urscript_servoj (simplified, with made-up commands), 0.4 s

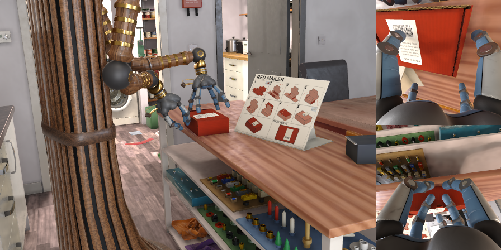R joints -7 -19 -34 102 -39 -66 26, 424 8 43, 54 -11 -83, 80 39 47, 35, tips 0 -27 179, 27 0 179, 0 28 179, -27 0 179. L joints -19 12 5 85 16 -94 -50, 602 15 87, -3 -28 -96, -40 88 -25, 195, tips 0 110 179, 109 0 179, 0 -110 179, -110 0 179. Torso joints 665. Base. Camera -727 -1536 512, 59 77 -24, 79 -62 -5
right: servoj([-0.1215, -0.3394, -0.5961, 1.7827, -0.6830, -1.1582, 0.4612])
right: rq_move(209)
right: set_thumb([0.000, -0.027, 0.179])
right: set_index([0.027, 0.000, 0.179])
right: set_middle([0.000, 0.028, 0.179])
right: set_ring([-0.027, 0.000, 0.179])
left: servoj([-0.3374, 0.2099, 0.0834, 1.4749, 0.2706, -1.6385, -0.8807])
left: rq_move(0)
left: set_thumb([0.000, 0.110, 0.179])
left: set_index([0.109, 0.000, 0.179])
left: set_middle([0.000, -0.110, 0.179])
left: set_ring([-0.110, 0.000, 0.179])
set_torso([0.665])
set_base([0.000, 0.000, 0.0000])

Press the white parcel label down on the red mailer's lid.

right: servoj([-0.1268, -0.3510, -0.6071, 1.7933, -0.6971, -1.1680, 0.4741])
right: rq_move(210)
right: set_index([0.028, 0.000, 0.179])
right: set_middle([0.000, 0.027, 0.179])
right: set_ring([-0.028, 0.000, 0.179])
left: servoj([-0.3373, 0.2107, 0.0834, 1.4732, 0.2706, -1.6382, -0.8810])
left: set_index([0.109, 0.000, 0.180])
left: set_ring([-0.109, 0.000, 0.179])
